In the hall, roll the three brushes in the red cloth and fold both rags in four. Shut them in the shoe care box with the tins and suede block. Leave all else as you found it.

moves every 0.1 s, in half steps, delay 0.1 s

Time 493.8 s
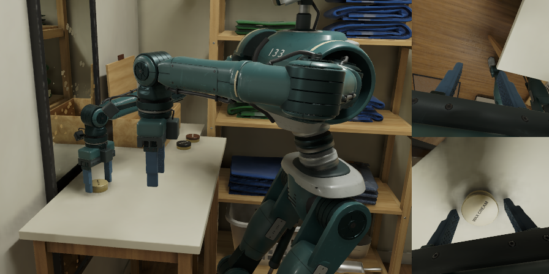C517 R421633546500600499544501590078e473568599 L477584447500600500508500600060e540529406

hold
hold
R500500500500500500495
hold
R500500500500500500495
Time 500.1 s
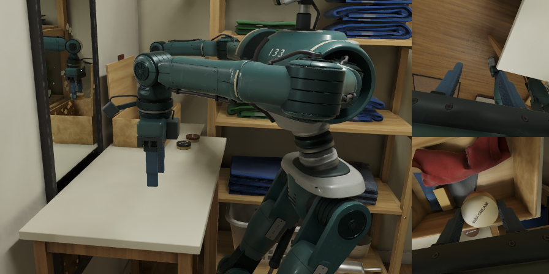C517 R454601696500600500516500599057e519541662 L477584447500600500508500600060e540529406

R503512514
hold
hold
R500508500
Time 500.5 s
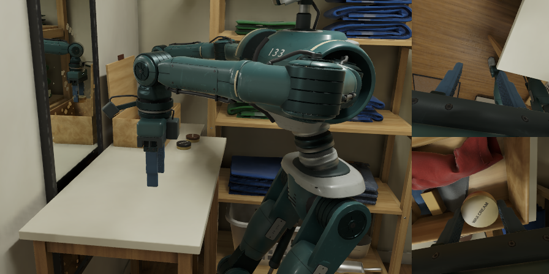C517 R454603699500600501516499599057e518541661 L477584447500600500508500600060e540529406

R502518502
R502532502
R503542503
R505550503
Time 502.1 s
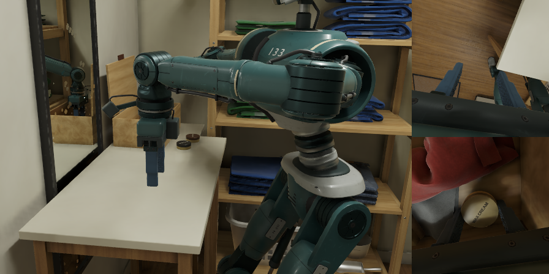C517 R455630700500600501516499599057e512549658 L477584447500600500508500600060e540529406

hold
R500502500
R500504500
R500506500
R500506500
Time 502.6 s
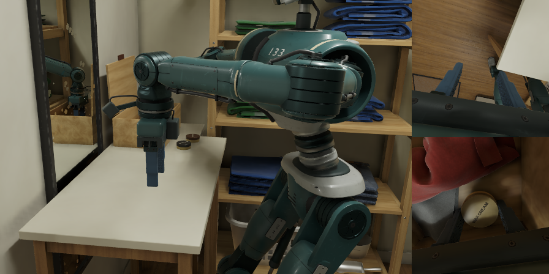C517 R455630700500600501515499599057e511550658 L477584447500600500508500600060e540529406

R500506500
R500506500
R502506500
R500500500
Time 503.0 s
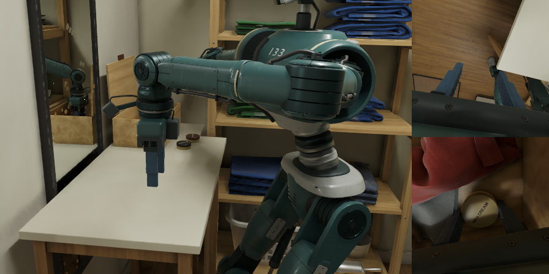C517 R455631700500600501515499599057e511550657 L477584447500600500508500600060e540529406

hold
hold
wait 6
R500498500
R500496500500500500511
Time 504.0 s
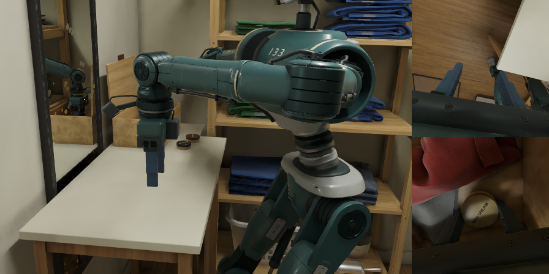C517 R455631700500600501515499599057e511550657 L477584447500600500508500600060e540529406

R500488500
R500478500
R500458498
R499440496
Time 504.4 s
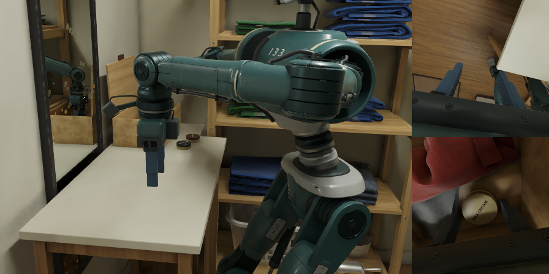C517 R455628700501600501515499599068e513548659 L477584447500600500508500600060e540529406

R501426496
R499422494500500500505
R498420492
R499422488500500500504
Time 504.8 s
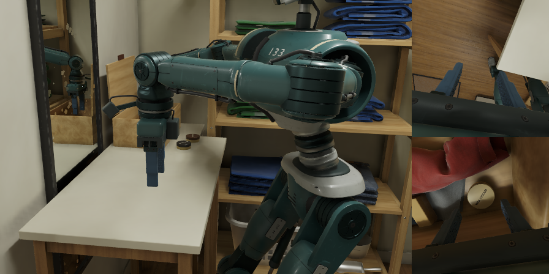C517 R455612699500600501515499599073e518542661 L477584447500600500508500600060e540529406

R504430479
R510442469
R520462457
R527480445498498500500
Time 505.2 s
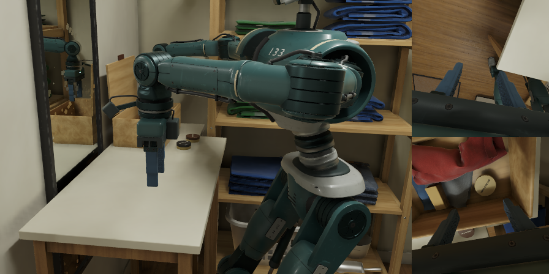C517 R457599694500600501515499599076e526537664 L477584447500600500508500600060e540529406

R533492436
R536498431500498500504
R540500428500496500500
R540502430498496500503e546482503
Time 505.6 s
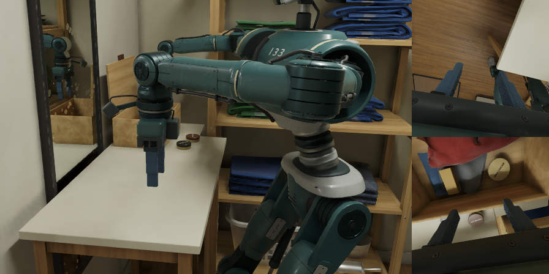C517 R464597680500600501514499599080e537531665 L477584447500600500508500600060e540529406

R538502431e543488501
R535504431498498500500e537492500
R533514434
R532528438500498500500
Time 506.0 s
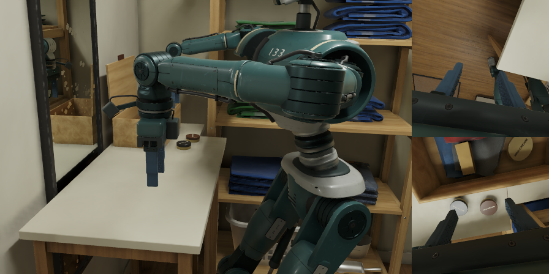C517 R472598665500600500512500599082e545529665 L477583447500600500508500600060e540529406

R531540442
R529548445
R526548448
R522546450
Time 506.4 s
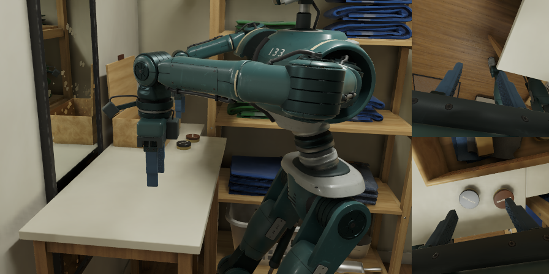C517 R478606652500600500512500599082e547527665 L477584447500600500508500600060e540529406

R516536462
R511524475
R506510489
hold
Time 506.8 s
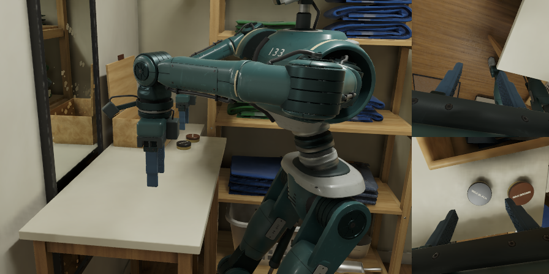C517 R481613645500600500512500599082e546527665 L477584447500600500508500600060e540529406

hold
hold
R500508502
R498518502
R498532500
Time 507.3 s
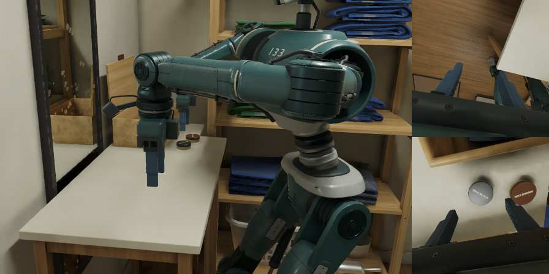C517 R481614645500600500512500599082e545528665 L477584447500600500508500600060e540529406

R496542501
R498550502
R498554502500500500495
R498552502
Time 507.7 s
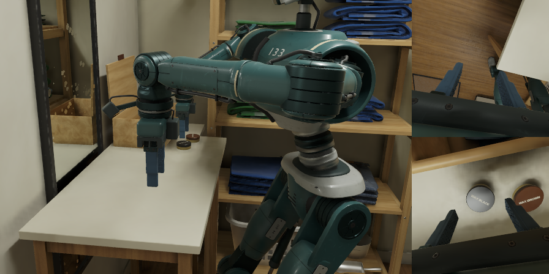C517 R481623646500600500512500599082e540530665 L477584447500600500508500600060e540529406

R498548500500500500497
R500536500
R502524500
R500510500
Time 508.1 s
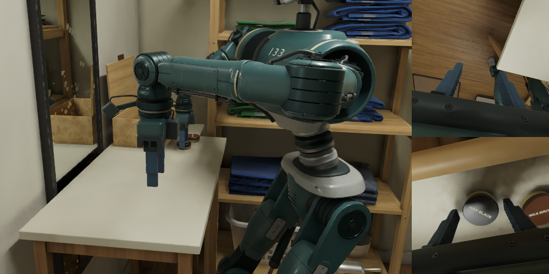C517 R480632646500600500512500599076e536532665 L477584447500600500508500600060e540529406

hold
hold
R500500500
R500500500500500500495
hold
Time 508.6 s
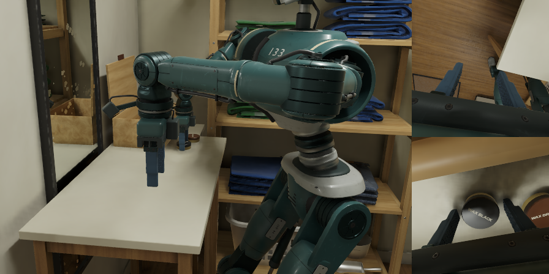C517 R480633646500600500512500599076e536533665 L477584447500600500508500600060e540529406

R500500500500500500495
R500500500500500500495
hold
R500500500500500500495
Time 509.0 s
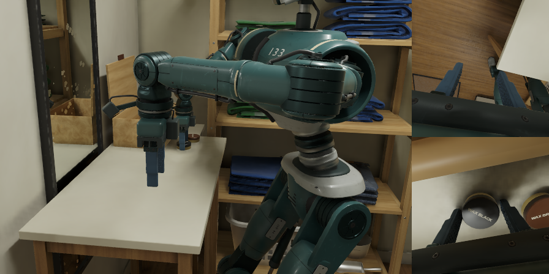C517 R480633646500600500512500599066e536533665 L477584447500600500508500600060e540529406

hold
R500500500500500500495
hold
R500500500500500500495
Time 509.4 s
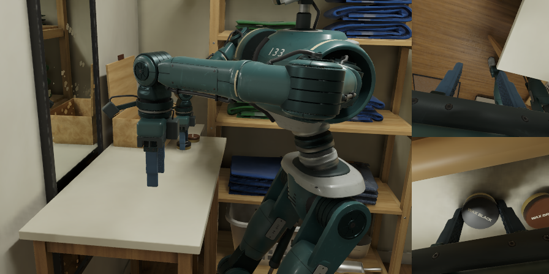C517 R480633646500600500512500599057e536533665 L477584447500600500508500600060e540529406

hold
R500500500500500500495
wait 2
R500488500
R500474500
R500452502
R500434502e535486501
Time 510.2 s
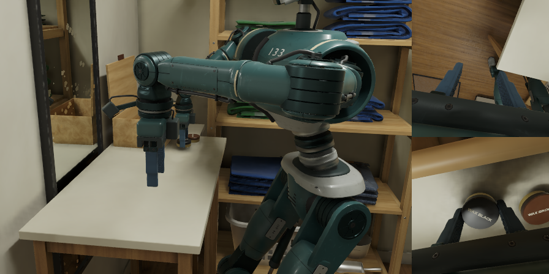C517 R480628646500600500512500599057e538531665 L477584447500600500508500600060e540529406

R497422507e543486501
R497418513
R496418519
R495420526
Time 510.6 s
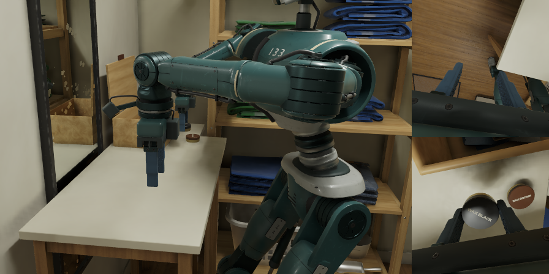C517 R480611648500600500512500599057e546528665 L477584447500600500508500600060e540529406

R491428533
R482440541
R472460553500502500500
R464478563
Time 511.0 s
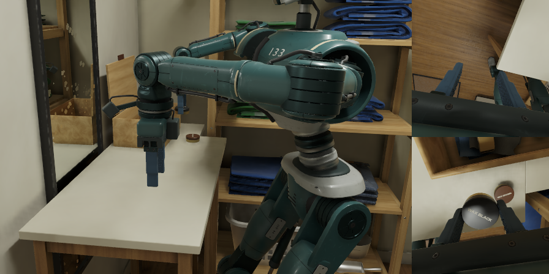C517 R476598657500600500512500599057e548527665 L477584447500600500508500600060e540529406

R459490568500502500500
R456496571
R454498573500502500500
R454498573
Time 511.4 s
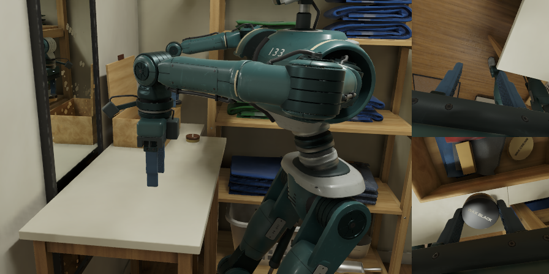C517 R467597672500600499513501599057e540530665 L477584447500600500508500600060e540529406

R454498573502502500500
R456500573502504502500
R462510569
R469520566
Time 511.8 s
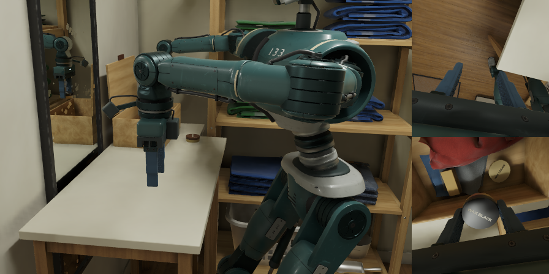C517 R459597688500600499515501599057e529535664 L477584447500600500508500600060e540529406

R478534560502500500500
R486542552
R494538538
R497524525
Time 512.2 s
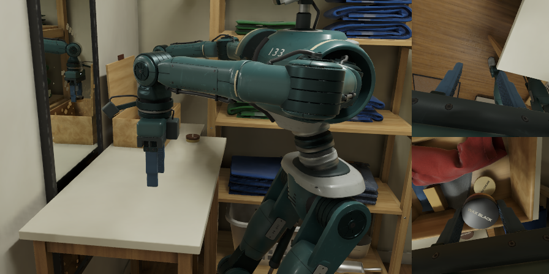C517 R455605698500600500515500599057e520541662 L477584447500600500508500600060e540529406

R499512513
hold
hold
hold
R500506502
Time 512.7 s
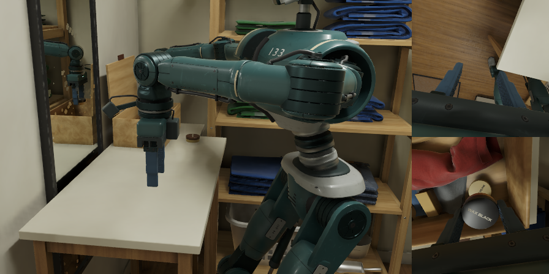C517 R455606700500600500515500599057e519541662 L477584447500600500508500600060e540529406

R500514500
R500526500
R502536500
R502544500
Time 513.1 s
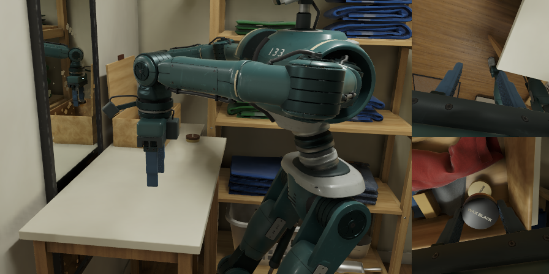C517 R455610700500600500515500599057e518543661 L477584447500600500508500600060e540529406

R500546500
R500546500
R502540500
R502530500
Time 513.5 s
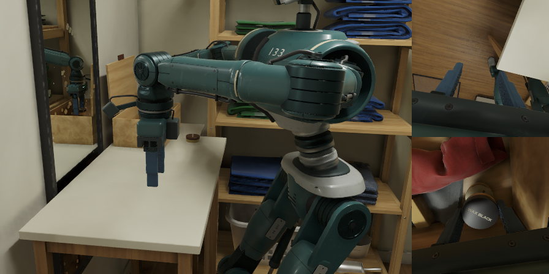C517 R455620700500600500515500599057e515546660 L477584447500600500508500600060e540529406

R500518500
R500510498
hold
hold
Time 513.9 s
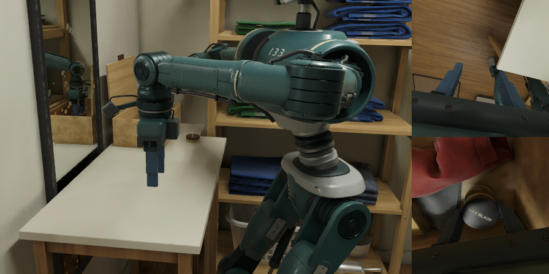C517 R455623700500600500515500599057e515547660 L477584447500600500508500600060e540529406

hold
R500500500
R500504500
R500506500
R500506500
R500506502
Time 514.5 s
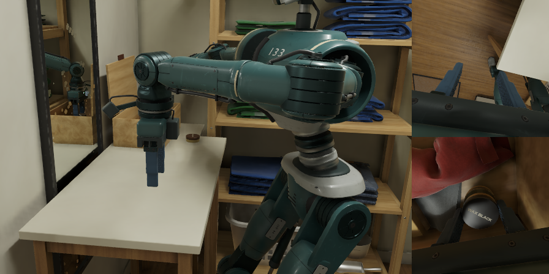C517 R455624700500600500515500599057e514547659 L477584447500600500508500600060e540529406

R500508502
R500508500
R500506498
R502506500
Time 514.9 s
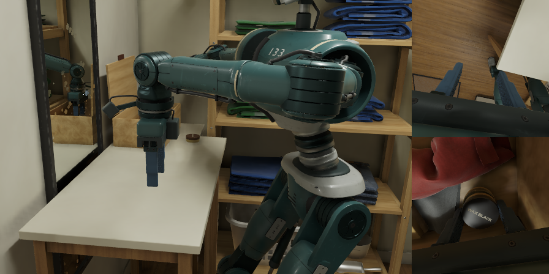C517 R455626700500600500515500599057e514548659 L477584447500600500508500600060e540529406

R500506500498500500500
R500500500500500500500
R500500500500500500500
R500500500
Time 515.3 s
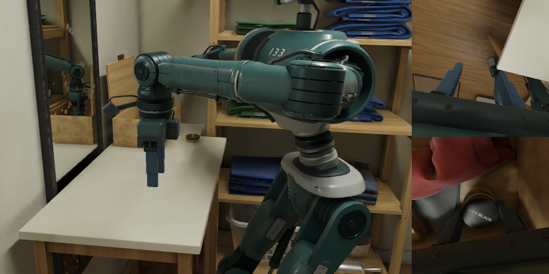C517 R455626700500600501515499599057e514548659 L477584447500600500508500600060e540529406

hold
hold
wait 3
R500500500498500500500
hold
